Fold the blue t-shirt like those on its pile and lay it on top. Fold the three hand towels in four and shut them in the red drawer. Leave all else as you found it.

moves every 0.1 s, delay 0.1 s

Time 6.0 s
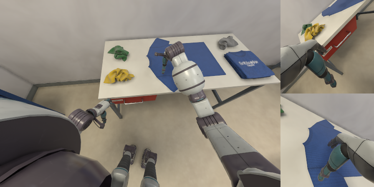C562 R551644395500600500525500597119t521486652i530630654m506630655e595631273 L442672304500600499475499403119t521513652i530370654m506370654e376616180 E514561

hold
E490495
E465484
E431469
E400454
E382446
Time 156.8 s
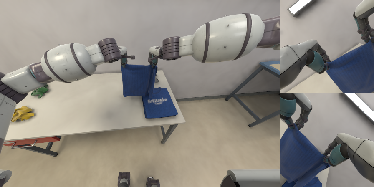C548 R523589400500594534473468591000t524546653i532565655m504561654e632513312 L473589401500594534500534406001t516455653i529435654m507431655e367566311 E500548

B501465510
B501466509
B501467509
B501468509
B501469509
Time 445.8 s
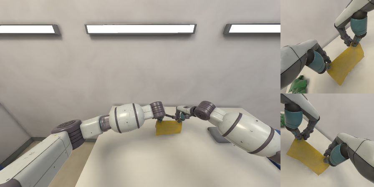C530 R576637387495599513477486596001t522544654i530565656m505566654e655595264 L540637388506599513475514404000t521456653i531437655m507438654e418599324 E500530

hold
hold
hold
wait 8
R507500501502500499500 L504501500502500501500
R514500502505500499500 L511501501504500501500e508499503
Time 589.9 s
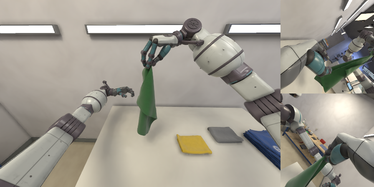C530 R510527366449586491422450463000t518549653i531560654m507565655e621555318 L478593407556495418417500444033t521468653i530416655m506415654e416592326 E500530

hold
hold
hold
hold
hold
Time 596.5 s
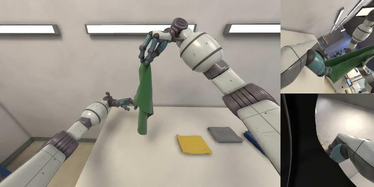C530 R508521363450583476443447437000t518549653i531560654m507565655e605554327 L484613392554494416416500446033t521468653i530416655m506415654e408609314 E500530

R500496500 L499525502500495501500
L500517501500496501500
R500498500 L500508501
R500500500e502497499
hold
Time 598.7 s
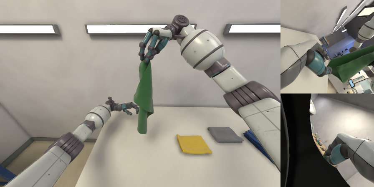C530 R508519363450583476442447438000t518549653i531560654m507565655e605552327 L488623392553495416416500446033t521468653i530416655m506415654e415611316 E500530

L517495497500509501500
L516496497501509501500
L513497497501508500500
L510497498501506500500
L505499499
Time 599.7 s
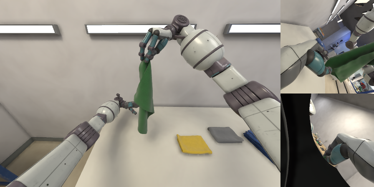C530 R508519363450583476442447438000t518549653i531560654m507565655e605552327 L497620390536497407407500464033t521468653i530416655m506415654e432604324 E500530

hold
hold
hold
hold
hold
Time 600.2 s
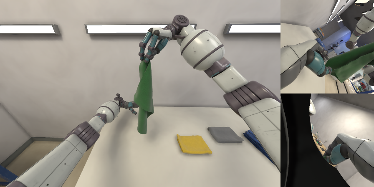C530 R508519363450583476442447438000t518549653i531560654m507565655e605552327 L497620390536497407407500464033t521468653i530416655m506415654e432604324 E500530

hold
hold
hold
hold
hold
hold
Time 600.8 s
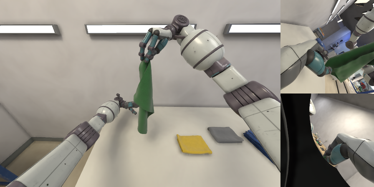C530 R508519363450583476442447438000t518549653i531560654m507565655e605552327 L497620390536497407407500464033t521468653i530416655m506415654e432604324 E500530

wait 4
L499497497500501500500
L498493493e484503496
L497490488501501501500e476506492
L496489485502502501500e474509489
L497490483e477510489
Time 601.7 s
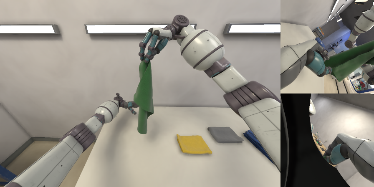C530 R508519363449583476442447438000t518549653i531560654m507565655e605552327 L496618387535498406406500465033t521468653i530416655m506415654e426605322 E500530

L499494483501501500500e480511488
L501495484e482510488
L503499482
L505500482
L506499483500500500500
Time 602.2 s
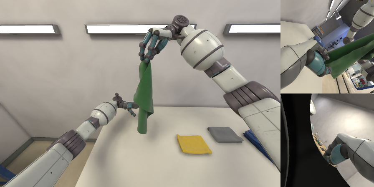C530 R508520363449583476442447438000t518549653i531560654m507565655e605552327 L497615378533500406406500467033t521468653i530416655m506415654e415611316 E500530

L506499485
L506500489
L503500495
L501500499
hold
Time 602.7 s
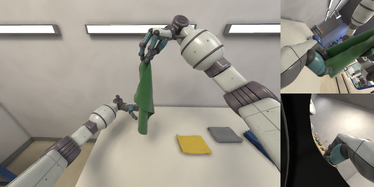C530 R508519363450583476442447438000t518549653i531560654m507565655e605552327 L499614371533501406406500467033t521468653i530416655m506415654e411615312 E500530

hold
hold
hold
hold
hold
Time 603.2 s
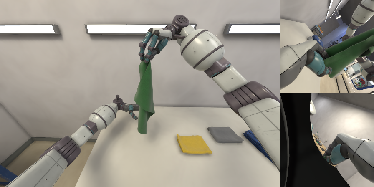C530 R508519363450583476442447438000t518549653i531560654m507565655e605552327 L499614371533500406406500467033t521468653i530416655m506415654e411615312 E500530

hold
hold
hold
hold
hold
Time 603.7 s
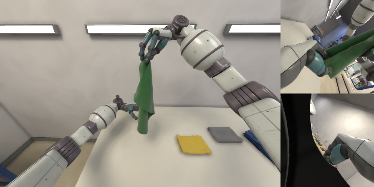C530 R508519363450583476442447438000t518549653i531560654m507565655e605552327 L499614371533500406406500467033t521468653i530416655m506415654e411615312 E500530

hold
hold
Li500501500
Lt500497500i500504500m500503500
Lt500496500i500505500m500505500
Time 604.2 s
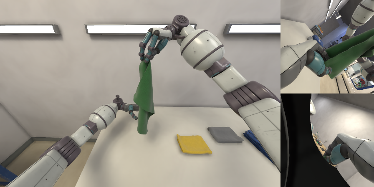C530 R508519363450583476442447438000t518549653i531560654m507565655e605552327 L499614371533500406406500467033t521468653i530416655m506415654e411615312 E500530

Lt500496500i500505500
Lt500496500i500505500m500505500
Lt500497500i500505500m500505500
Lt500496500i500506500m500505500
Lt500496500i500506500m500505500
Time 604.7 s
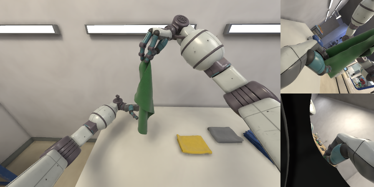C530 R508519363450583476442447438000t518549653i531560654m507565655e605552327 L499614371533500406406500467020t521463653i530423655m506422654e411615312 E500530

Lt500496500i500506500m500505500
Lt500496500i500506500m500505500
Lt500496500i500506500m500505500
Lt500496500i500506500m500505500
Lt500496500i500507499m500505500
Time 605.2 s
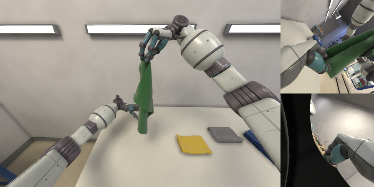C530 R508519363450583476442447438000t518549653i531560654m507565655e605552327 L499614371533500406406500467005t522457653i529432655m506430654e411615312 E500530

Lt500495500m500505500
Lt500494500m500505500
Lt500497499i500503499m500503500
Lt501483494i499514495m500505497
Lt503470488i499523491m501510495
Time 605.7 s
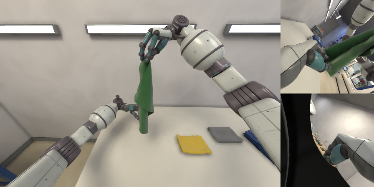C530 R508519363450583476442447438000t518549653i531560654m507565655e605552327 L499614371533500406406500467000t521456654i530435656m506436655e411615312 E500530

Lt505460482i498528487m501512493
hold
hold
hold
hold
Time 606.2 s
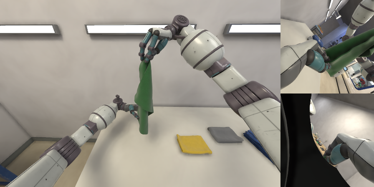C530 R508519363450583476442447438000t518549653i531560654m507565655e605552327 L499614371533500406406500467000t522455654i531438655m506439653e411615312 E500530

hold
hold
hold
R504503497502500500500 L497500504502499501500
R507506494503501501500 L493500509506498503500
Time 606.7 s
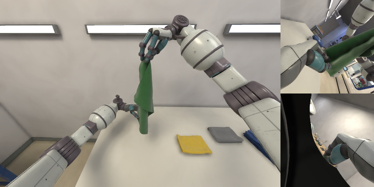C530 R508519363450583476442447438000t518549653i531560654m507565655e605552327 L499614371533500406406500467000t522455654i531438655m506439653e411615312 E500530

R512510491505502502500 L489500514509496504500
R515514489507502502500 L488500516512496505500
R515516489507502502500 L487499517513495506500
R515517489507502502500 L486497517513495506500
R514518490507503501500e525512483 L486499517513495506500e485483504
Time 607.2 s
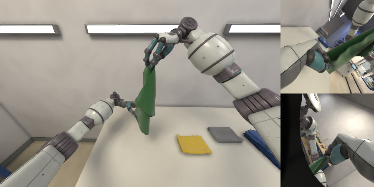C530 R514526359447583486442452435000t518549653i531560654m507565655e615558322 L494615379538519410408499461000t522455654i531438655m506439653e407609314 E500530

R513518490507503501500e525511482 L488498516513495506500
R513518490507502502500e523512482 L488496516514495506500
R513520490507502502500 L488497515513495506500
R513521490507502502500 L488496514513495506500
R513521491507502502500 L489494514513495506500
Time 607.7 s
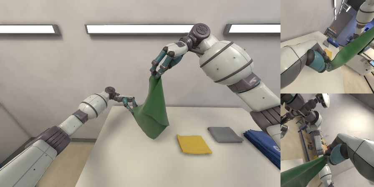C530 R521536354444583501439459432000t518549653i531560654m507565655e628565312 L487615388543544421412500452000t522455654i531438655m506439653e400601316 E500530

R512522491507502502500 L490492514513495506500
R511523492507502502500e521512477 L490493513513495506500
R511524493507502501500 L491493513513495505500
R511523493507502501500 L491492513513495505500
R510524493507502502500 L492492512514495506500
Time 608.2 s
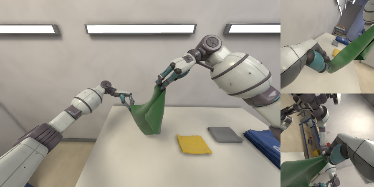C530 R527548350441580514437467430000t518549653i531560654m507565655e639572300 L482613396543566438417503445000t522455654i531438655m506439653e393595315 E500530

R510525493507502502500 L492492511513495506500
R509526494507503501500 L492492510513495506500
R509527494507503501500e518508473 L493491510513495505500
R509527494508502502500 L493490509513495505500
R508527495508502502500 L494489509513495506500e485489494
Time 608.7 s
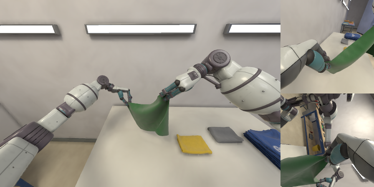C530 R532562347440575528435474429000t518549653i531560654m507565655e648579286 L477609403539583461421508439000t522455654i531438655m506439653e385591312 E500530

R507527496507503501500 L495489508513495506500
R506528498507503501500 L496490508513495505500
R506529499507502502500 L496492507513495506500
R505529499507502502500e512506474 L497490506513495506500
R505529499507503501500 L498488506513495505500
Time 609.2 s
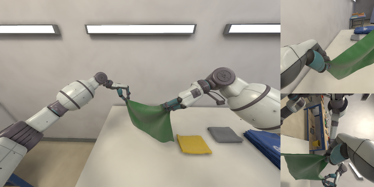C530 R536577346439568540432482429000t518549653i531561654m507565655e655584272 L474604409532594485426515434000t522455654i531438655m506439653e379587309 E500530

R504529498508503501500 L498488505513496505500
R504530499508503502500 L498489505513495506500
R504529499507502502500 L498489505513495506500
R503525500506502501500 L500491503511496505500
R502518500504502501500e505500487 L500494502508498503500
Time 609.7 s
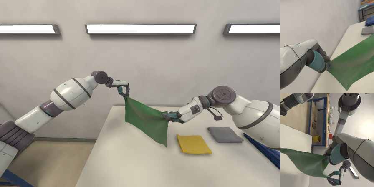C530 R538592346439560552429489430000t518549653i531561654m507565655e660588260 L473598413522597511430523432000t522454654i531438655m506439653e374583306 E500530

R501509500502501500500 L500497501504499501500
hold
hold
hold
hold
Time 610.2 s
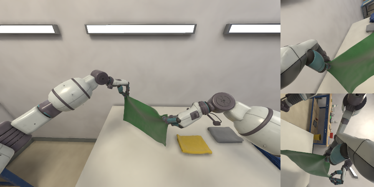C530 R538597347440557555428491431000t518549653i531561654m507565655e661588256 L473596414519596518431526433000t522454654i531438655m506439653e372583305 E500530

hold
hold
hold
hold
hold
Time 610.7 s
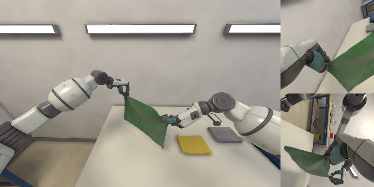C530 R538597347440557555428491431000t518549653i531561654m507565655e661588256 L473596414519596518431526433000t522454654i531438655m506439653e372583305 E500530

hold
hold
hold
hold
hold
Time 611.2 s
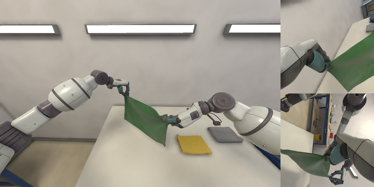C530 R538597347440557555428491431000t518549653i531561654m507565655e661588256 L473596414519596518431526433000t522454654i531438655m506439653e372583305 E500530

hold
hold
hold
hold
hold
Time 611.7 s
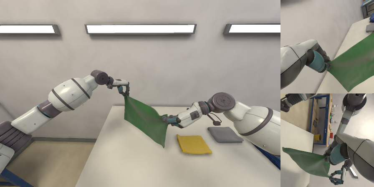C530 R538597347440557555428491431000t518549653i531561654m507565655e661588256 L473596414519596518431526433000t522454654i531438655m506439653e372583305 E500530

hold
hold
hold
hold
hold
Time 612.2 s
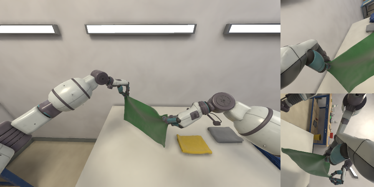C530 R538597347440557555428491431000t518549653i531561654m507565655e661588256 L473596414519596518431526433000t522454654i531438655m506439653e372583305 E500530

hold
hold
R500507500501500500500 L500506501
R500515500 L499512501501500500500e498503497
R501523499501500499500 L499520501501500499500e497507494
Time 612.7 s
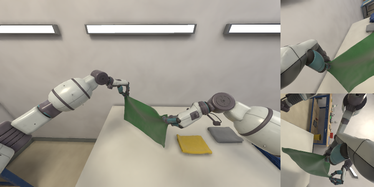C530 R538598347440557556428492431000t518549653i531561654m507565655e661588256 L473597414519596519431526433000t522454654i531438655m506439653e372583305 E500530

R501526499 L499522501502500498500e497510493
R501528499501500499500 L499524500502500498500
R500527499501500499500 L499524499502500498500
R499523498502500498500 L498520499502500498500
R497521495502501498500 L495521496502500498500
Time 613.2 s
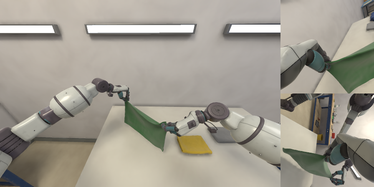C530 R539612346440557556429494430000t518549653i531561654m507565655e660592253 L472609414522595521432530434000t522454654i531438655m506439653e371589301 E500530

R491519489502501497500 L489519490503500497500
R484518484503500497500e501501497 L483518484504500496500
R481515482 L481516482504500496500
R482515482501500498500 L482516483503500497500
R484515483 L483516484
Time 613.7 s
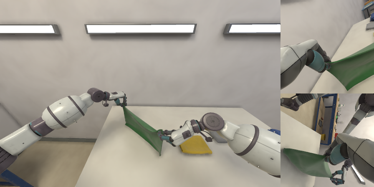C530 R533622340443557559428499431000t518549653i531561654m507565655e660594251 L466619409527593527433538436000t522454654i531438655m506439653e364595291 E500530

R484515484 L484516484501500498500
R484516485 L484516484
R484517484 L484517484
R485517484 L484517485
R485518485 L484519486500500500500
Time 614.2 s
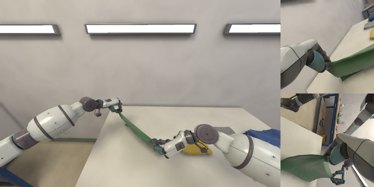C530 R524631332443557559428500431000t518549653i531561654m507565655e658598250 L458627400529591529435541436000t522454654i531438655m506439653e356596279 E500530

R485519485 L486519486
R486518486 L486520486e489496483
R485519485 L485519486499500501500
R484518484499500499500 L484520485497500503500
R484519483 L485520485496500504500
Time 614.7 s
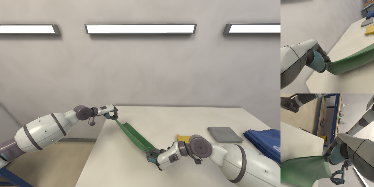C530 R516641324443557559428500431000t518549653i531561654m507565655e655605248 L449638392528592529435540436000t522454654i531438655m506439653e350595269 E500530

R486518486499500499500e494509502 L486519487495500505500
R491517492497500499500 L492518493494500506500
R498514498495500500500 L499516499493500507500
R504514503494499501500 L505514505492500508500
R507513507494499502500 L509513509491500509500
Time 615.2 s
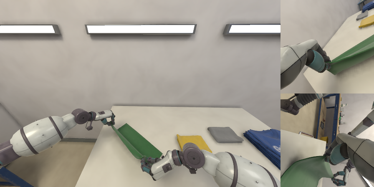C530 R510650318444561556428497431000t518549653i531561654m507565655e653610249 L444648387519596519431527433000t522455654i531438655m506439653e349595268 E500530

R508509509495500502500 L510510510492500508500
R508506508496500501500 L508506509495500506500
R505502505 L505502504
R502500501499500500500 L501500501499500501500
L500500499
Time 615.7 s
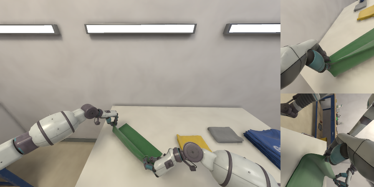C530 R513655321442564551429490431000t518549653i531561654m507565655e651611249 L447653390508599508429512431000t522455654i531438655m506439653e355597278 E500530

L500500500500500501500
hold
hold
R500500500
hold
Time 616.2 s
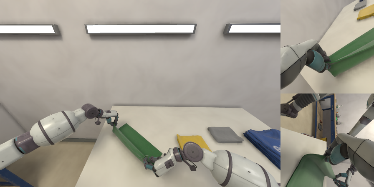C530 R513655321442564550429490431000t518549653i531561654m507565655e652611249 L447653390507599508429511431000t522455654i531438655m506439653e356597279 E500530

hold
hold
R500500500
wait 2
R503503503498500500500 L502503502498500502500
R506507506496500501500 L506507506496500504500
R510511511493499501500 L510511510494500506500
R512512514491499501500 L512514513492500508500
R513512516490499501500 L513516514491500509500
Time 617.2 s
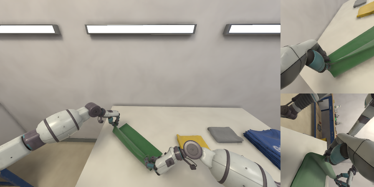C530 R516658324441566546429485431000t518549653i531560654m507565655e651612250 L449656392502600502429503430000t522455654i531438655m506439653e360598284 E500530

R514512514490499501500 L514514514491500510500
R514512514489498501500 L514513514492500510500
R513511514489498501500 L514512514492500509500
R513511515489498501500 L514512515492500509500
R514510516488497501500 L515511516492500509500
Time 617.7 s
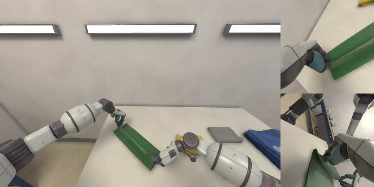C530 R523664331438572531432470434000t518549653i531560654m507565655e647616254 L456664399486598486430480432000t522455654i531438655m506439653e376599300 E500530

R514509515488497502500e490504517 L515511515492500509500
R513508514488497502500 L514510515492500509500
R512508512488497501500 L513508513493500509500
R510507512488496500500 L511507511494500509500e534491522
R509506511488495500500 L510507510494501508500
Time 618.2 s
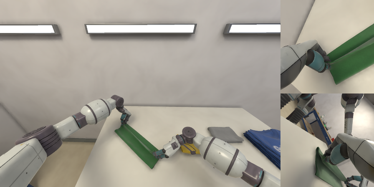C530 R530669338434575511437453438000t518549653i531560654m507565655e641619262 L462669406471591471435459436000t522455654i531438655m506439653e396597315 E500530

R509505511489495501500 L509506510494501507500
R508506509489495501500 L509507508494500507500
R506504508489496500500 L507506507494500507500
R505502506490496500500 L505503506495500506500
R503502504493497500500 L504502504497500505500
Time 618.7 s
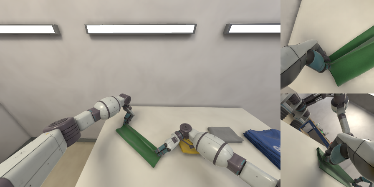C530 R534672342433573489443440444000t518549653i531560654m507566655e633622272 L467672410459582460441443443000t522455654i531438655m506439653e414594324 E500530

R502502502
hold
R500499499
hold
hold
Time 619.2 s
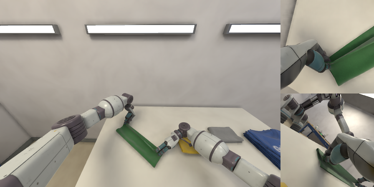C530 R535672343433572483445436447000t518549653i531560654m507566655e630622275 L468673411456579458444439444000t522455654i531438655m506439653e420593327 E500530

hold
hold
Rt507531487i498483492m500491495 Lt503468487i498520491m501505497
Rt505511495i499501499m499502498 Lt501486494i499503497m500494499
Rt504492499i499514500m499511499 Lt500504499i500489500m500485501
